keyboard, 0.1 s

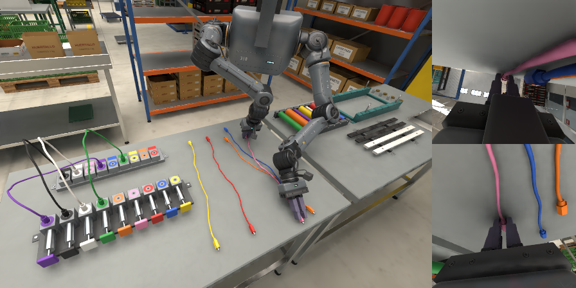R 207 662 855, -6 94 34, -98 0 -18, 14. L 355 659 394, 25 57 -78, 95 0 31, 14. Base. Camera 678, 5 65 76, 100 -7 0

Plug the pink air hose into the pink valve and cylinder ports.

R> x14 L> x14
